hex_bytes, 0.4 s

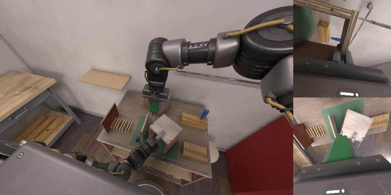R 41 431 347, 0 100 1, 96 0 -29, 42. L 100 621 290, 74 0 68, 0 -100 0, 11. Base. Camera 805, 0 73 69, 100 0 0

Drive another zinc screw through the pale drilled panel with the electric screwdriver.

7FC8008DE800800800B63800800800800800800FFF800800800
